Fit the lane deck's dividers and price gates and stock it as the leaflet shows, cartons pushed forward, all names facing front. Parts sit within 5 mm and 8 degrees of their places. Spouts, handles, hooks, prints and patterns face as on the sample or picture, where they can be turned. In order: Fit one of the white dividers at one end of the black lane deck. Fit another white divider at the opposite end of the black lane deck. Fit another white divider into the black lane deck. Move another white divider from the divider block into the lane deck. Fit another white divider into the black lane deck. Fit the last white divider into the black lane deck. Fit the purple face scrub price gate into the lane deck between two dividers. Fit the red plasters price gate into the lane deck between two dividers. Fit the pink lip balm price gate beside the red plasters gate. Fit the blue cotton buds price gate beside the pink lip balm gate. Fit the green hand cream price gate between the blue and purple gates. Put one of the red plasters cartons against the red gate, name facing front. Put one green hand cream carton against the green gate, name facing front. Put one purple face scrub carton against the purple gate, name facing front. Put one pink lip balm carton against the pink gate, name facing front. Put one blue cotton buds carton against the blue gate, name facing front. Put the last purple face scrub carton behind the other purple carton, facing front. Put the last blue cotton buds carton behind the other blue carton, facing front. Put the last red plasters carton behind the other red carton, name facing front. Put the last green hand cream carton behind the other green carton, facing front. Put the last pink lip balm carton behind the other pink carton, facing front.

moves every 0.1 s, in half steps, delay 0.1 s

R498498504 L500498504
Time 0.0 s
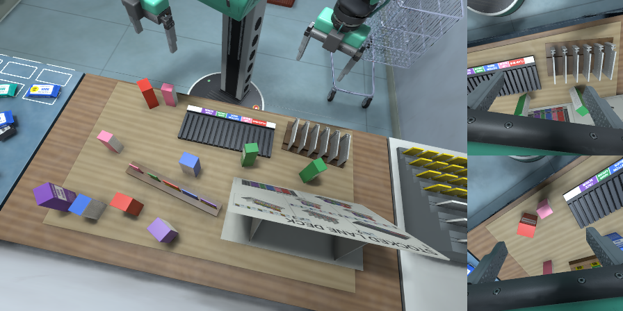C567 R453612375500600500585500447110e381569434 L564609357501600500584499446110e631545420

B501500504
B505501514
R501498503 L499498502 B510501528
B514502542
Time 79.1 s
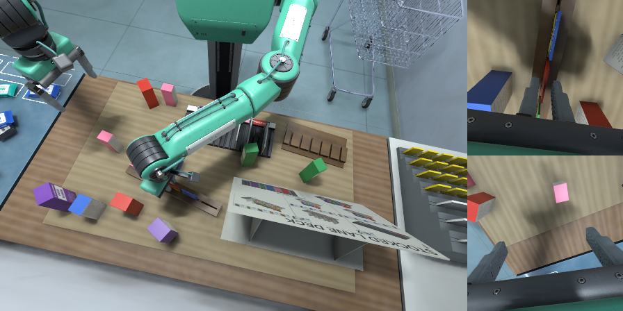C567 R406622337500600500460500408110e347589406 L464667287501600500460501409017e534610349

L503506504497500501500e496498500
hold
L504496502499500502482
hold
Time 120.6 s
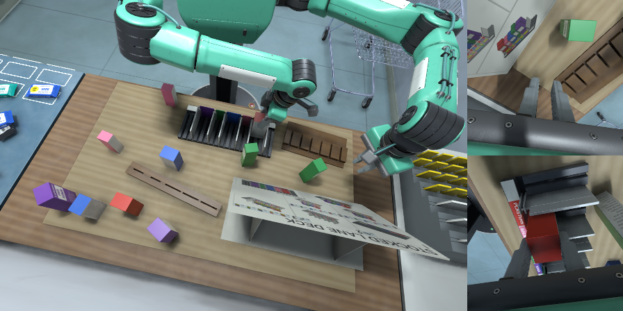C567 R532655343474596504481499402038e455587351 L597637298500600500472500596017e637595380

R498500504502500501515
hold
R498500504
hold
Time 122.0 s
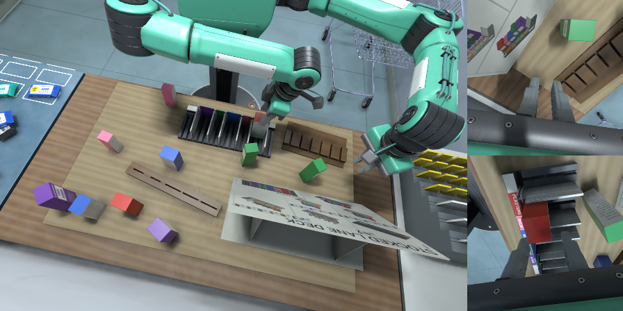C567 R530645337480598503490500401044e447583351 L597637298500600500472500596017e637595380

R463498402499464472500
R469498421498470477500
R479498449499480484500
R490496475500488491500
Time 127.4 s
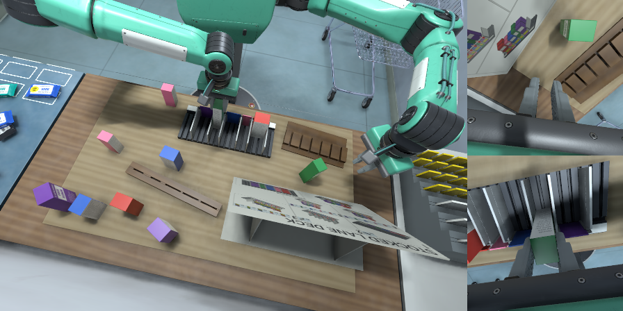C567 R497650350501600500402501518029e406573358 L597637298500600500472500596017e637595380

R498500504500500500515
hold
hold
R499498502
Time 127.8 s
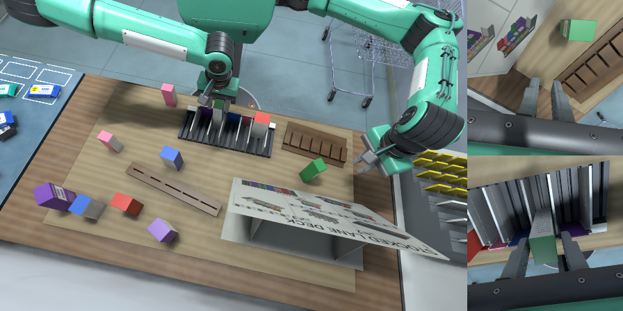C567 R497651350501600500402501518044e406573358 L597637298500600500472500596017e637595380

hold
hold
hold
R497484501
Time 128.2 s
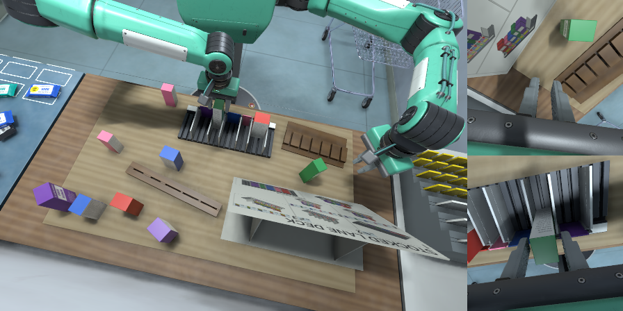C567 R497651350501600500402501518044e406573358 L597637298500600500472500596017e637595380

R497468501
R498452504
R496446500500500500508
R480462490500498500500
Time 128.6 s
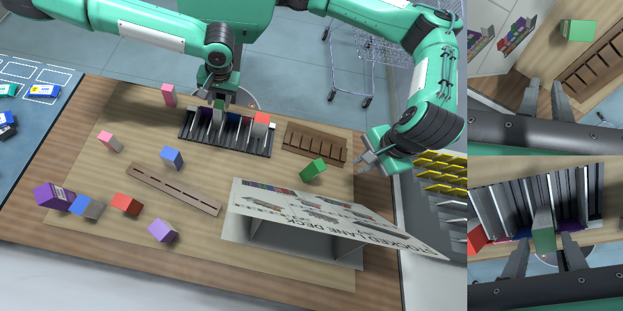C567 R496641350500600500402500518046e405569360 L597637298500600500472500596017e637595380

R462484478500492500500
R432496458500486500500
R404498442500482500500e428520526
R391500433500480500500
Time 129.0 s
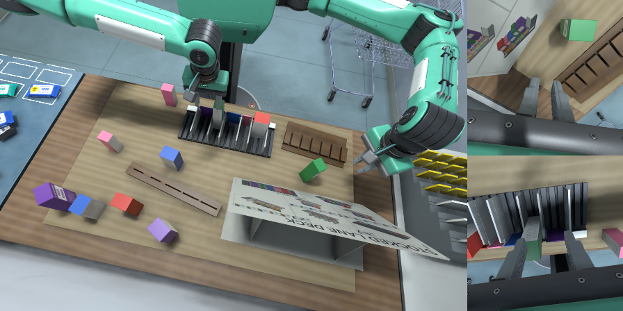C567 R483640341500600500400500509052e393572365 L597637298500600500472500596017e637595380

R387500431500478500500
R387504431499478502500
R388504429497478501500
R390506430498478499500e455524526
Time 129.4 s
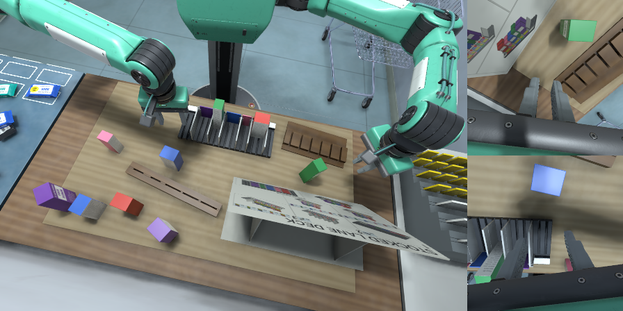C567 R459640325500600500400500493052e378578372 L596637298500600500472500596017e637595380

R388508429499478502500
R390508430499478502500
R388510429497478501500
R390510430497478501500
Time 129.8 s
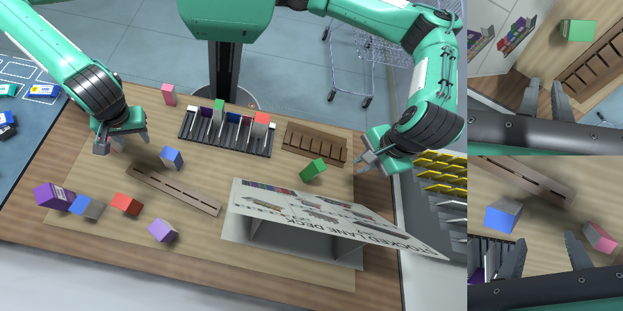C567 R434643308500600500403500476052e370584377 L596637298500600500472500596017e637595380

R390508430499478502500
R390508430499478502500e501516494
R391506428498478499500e508512488
R391504428498478499500
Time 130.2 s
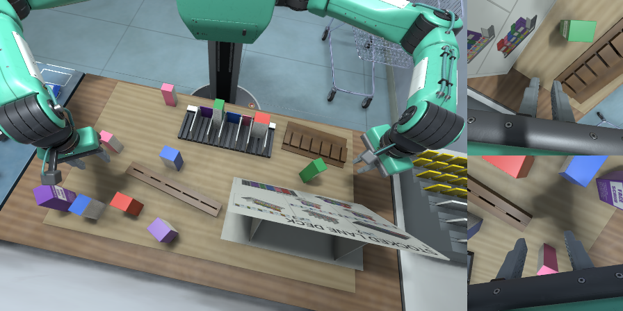C567 R410645292500600500408501460052e369587377 L596637298500600500472500596017e637595380

R394504430499478502500
R404502437499480502500
R422500446497484501500
R449498465497490501500
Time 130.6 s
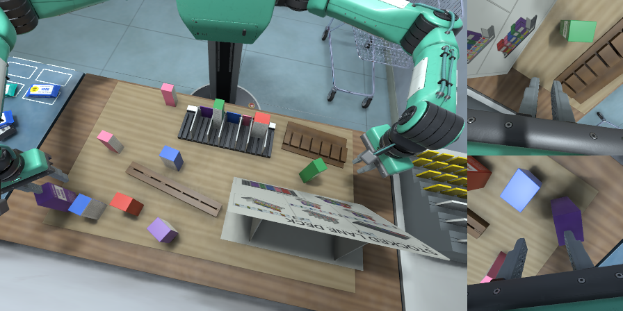C567 R389646279501600501415501448052e374591371 L596637298500600500472500596017e637595380

R475496483497494501500
R494496495
hold
R502498501499500502500
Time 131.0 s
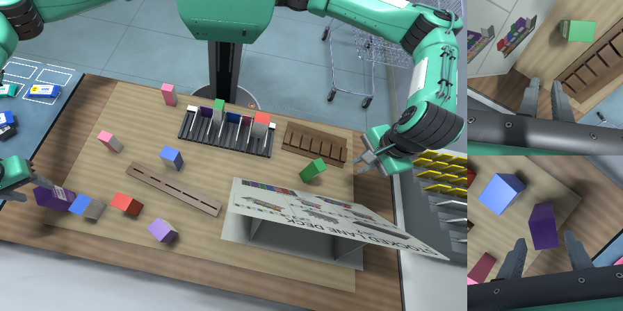C567 R385646276500600500416500445052e376592370 L596637298500600500472500596017e637595380

hold
R501500503500500500497
R502510501500500500496
R504524502499502502497
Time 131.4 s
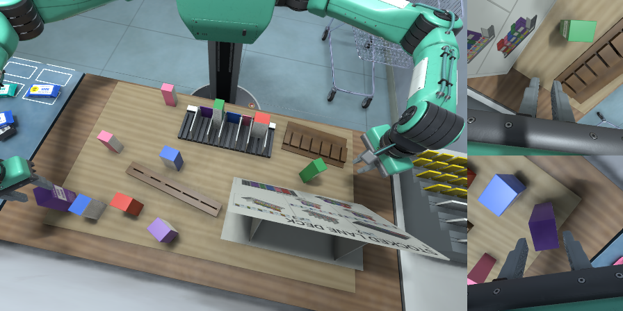C567 R386647276500600500416500445048e376592369 L596637298500600500472500596017e637595380

R504540502
R501548503500500500497
R499532502
R499508502500500500497
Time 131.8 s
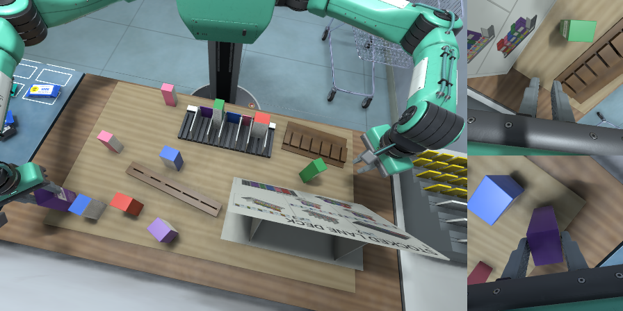C567 R386655275499600500416499446043e375596369 L596637298500600500472500596017e637595380

hold
R502496505500500500497
R501498503
hold
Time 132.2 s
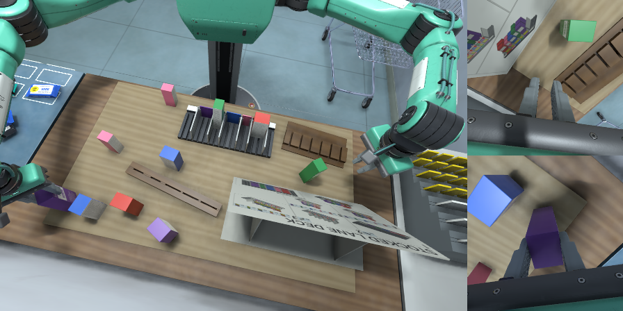C567 R386655276499600500416499446038e375596369 L596637298500600500472500596017e637595380

hold
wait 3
R503498504
hold
hold
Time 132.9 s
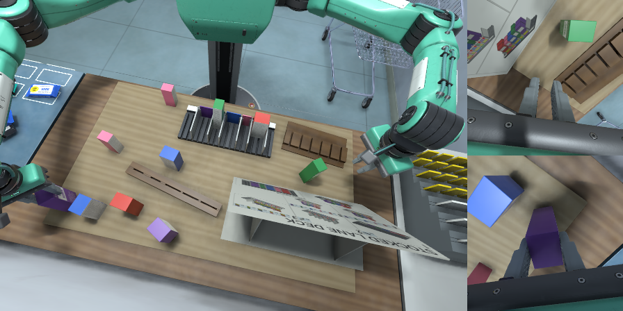C567 R386655276499600500416499446038e376596369 L596637298500600500472500596017e637595380

hold
R501488503500500500497
R502470505500500500496
R511436510498498499508
R523406521498494499500
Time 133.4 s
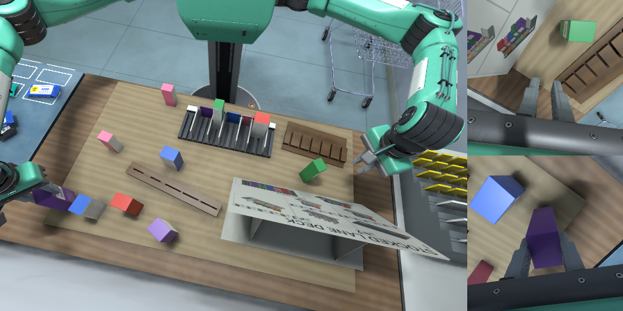C567 R387649276499600500416499445038e375593370 L596637298500600500472500596017e637595380

R548396538500488500500e494450515
R569400554500484500500e490446524
R582406564500482500500
R586416569503480499500
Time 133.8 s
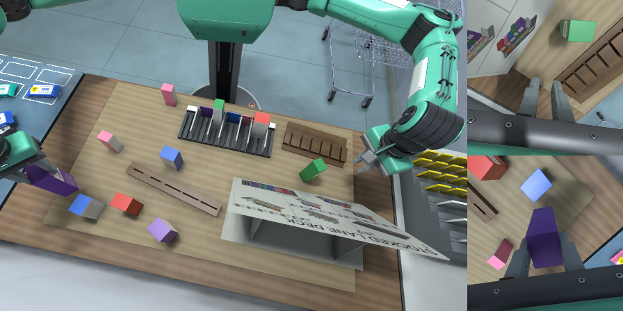C567 R401627287499600499423498436038e371581376 L596637298500600500472500596017e637595380

R593436573503478499500
R602458577501476498500
R605478581501476498500
R604492583502476501500
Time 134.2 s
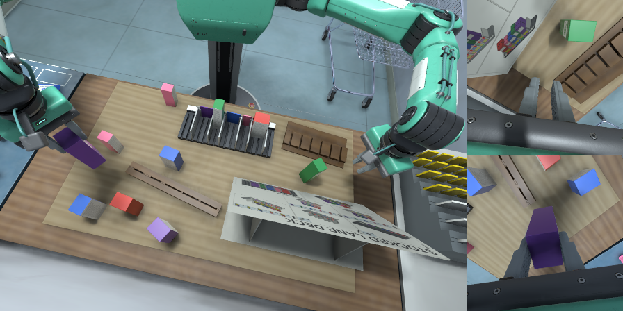C567 R422617303499600499435499424038e369577380 L596637298500600500472500596017e637595380

R604500583502476501500e511486497
R606500582501476498500e516486490
R608500583501474498500e521486486
R606498582501474498500e532484478
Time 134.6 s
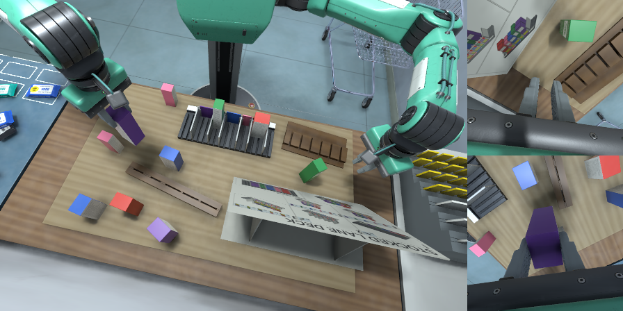C567 R445618321499600499451498413038e372573379 L596637298500600500472500596017e637595380

R606500582501476498500e538484474
R606500582501476498500e547482470
R608500583503476499500
R605498581503476499500
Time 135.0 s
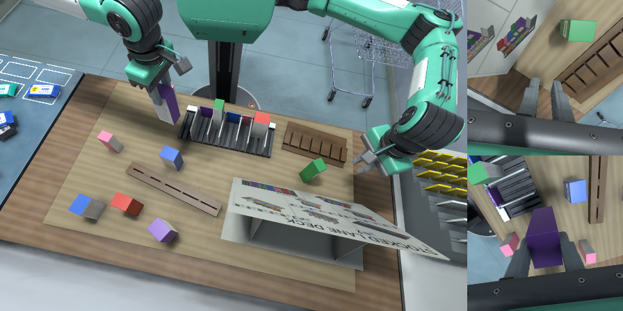C567 R467618338499600499467499406038e381568373 L596637298500600500472500596017e637595380

R597500574501478498500
R580500563501480498500
R550500543500488500500
R525498522500494500500
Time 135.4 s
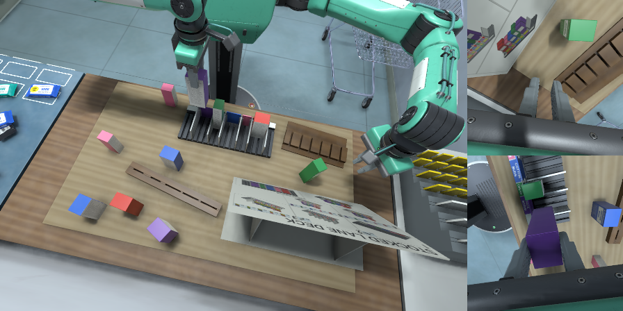C567 R484618351499600499480499402038e393565368 L597637298500600500472500596017e637595380

R509498509
hold
hold
hold
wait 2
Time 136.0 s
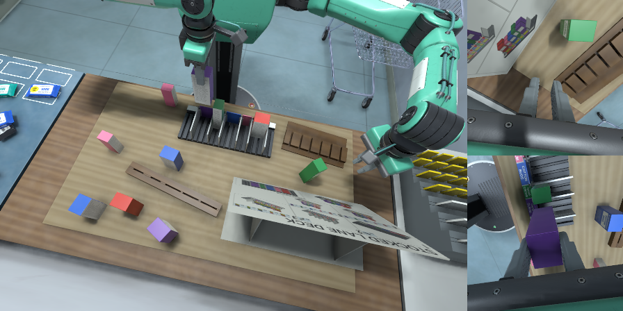C567 R486618352499600500481499402038e394565367 L597637298500600500472500596017e637595380

R495498502
Re496498503
hold
hold
R497506501
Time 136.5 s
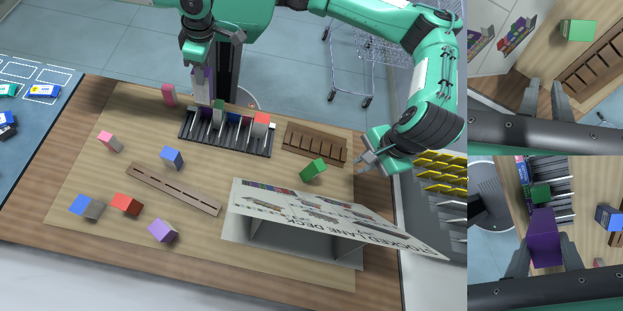C567 R485618352499600500481499402038e394564368 L597637298500600500472500596017e637595380

R498516499
R498540499500498500500
R497564501
R496588503
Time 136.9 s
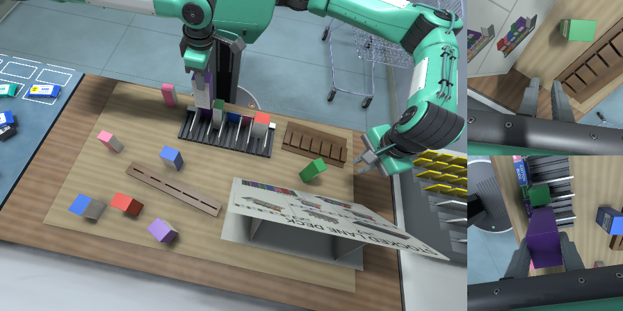C567 R486627351499600500482499402038e394569366 L597637298500600500472500596017e637595380

R496600503e501544480
R498592504
R498574504
R497552505
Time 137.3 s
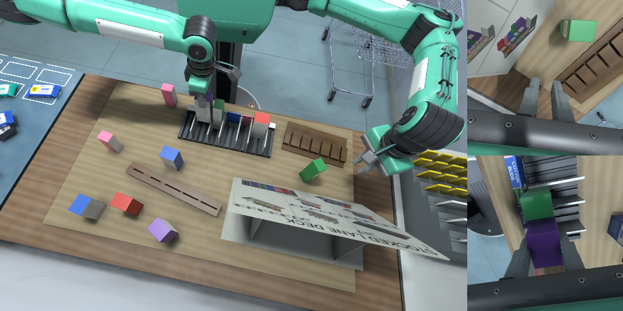C567 R485647351499600500482500402038e394578362 L597637298500600500472500596017e637595380

R499530506
R498512504
hold
hold
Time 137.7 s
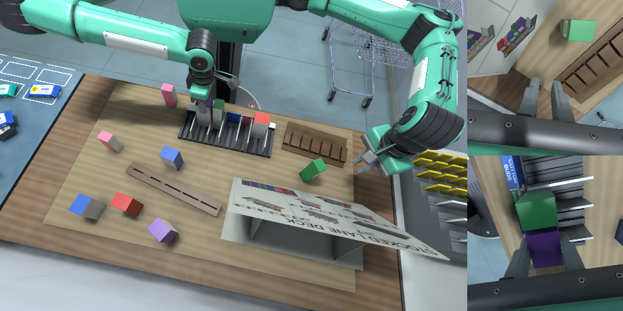C567 R485651352499600500482500402038e394580361 L597637298500600500472500596017e637595380

R499500502500500500515
hold
hold
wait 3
R496486503
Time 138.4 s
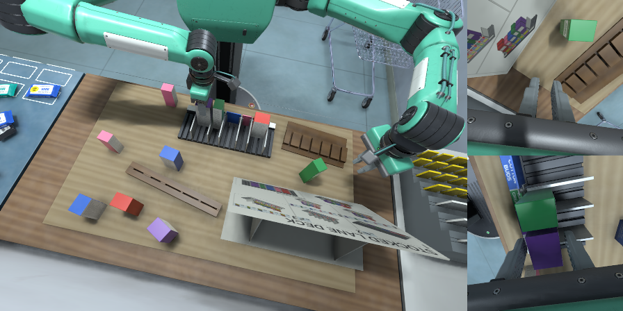C567 R486651352499600500482500402053e394580361 L597637298500600500472500596017e637595380

R496472503
R499456502
R497448501
R486460497498494499500
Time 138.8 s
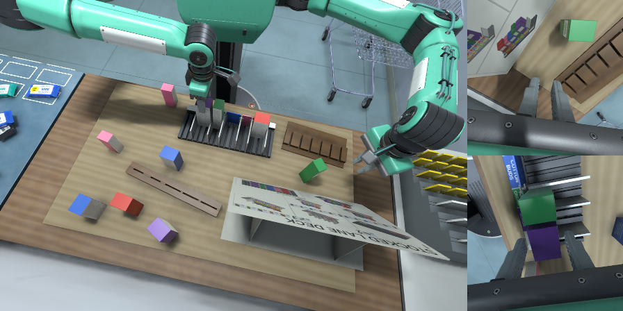C567 R485644352499600500482500402053e394576362 L597637298500600500472500596017e637595380

R466484492500484500500e471498517
R434494480500468500500e445512528
R408498469500454500500e424526538
R390504461500444500500e413536547
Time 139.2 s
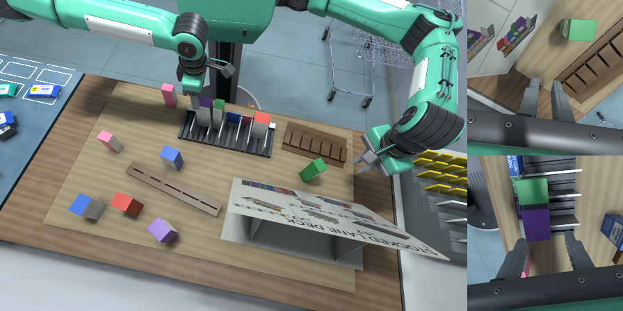C567 R476641348499600499500499400053e382578369 L597637298500600500472500596017e637595380

R386510459500440500500e417540552
R386518459500440500500e422542555
R386524459500440500500e431540555
R385528461500440500500e441538553
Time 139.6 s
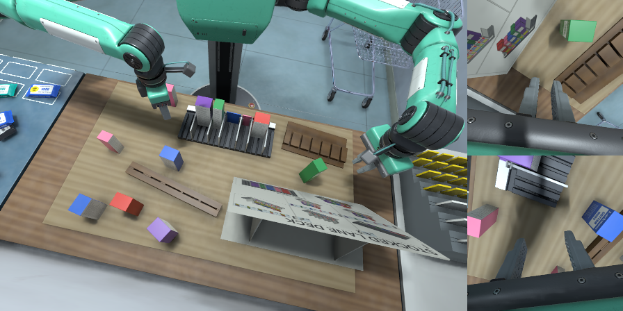C567 R451644338500600499543499410053e364587381 L596637298500600500472500596017e637595380

R385530461500440500500e448532552
R383528460500438500500
R390524461497440501500
R401518465499446502500
